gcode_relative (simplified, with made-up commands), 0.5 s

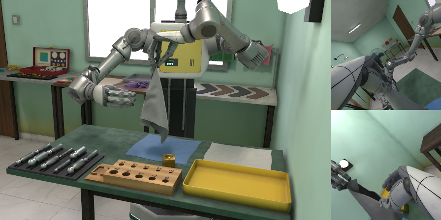R 646 -209 1028, -4 100 -8, 100 4 0, 30, tips 15 28 134, 25 74 135, 7 74 135, -11 74 131. L 625 -122 1147, -16 -39 -91, 36 83 -42, 0, tips 17 -41 135, 25 -50 134, 7 -53 137, -11 -52 132. Base. Camera 1780 -116 1303, -96 3 -28, 2 100 2

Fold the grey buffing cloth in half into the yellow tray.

T1 G91 G1 X14.6 Y44.8 Z8.0 A0.0 B0.0 C0.0 S29.8
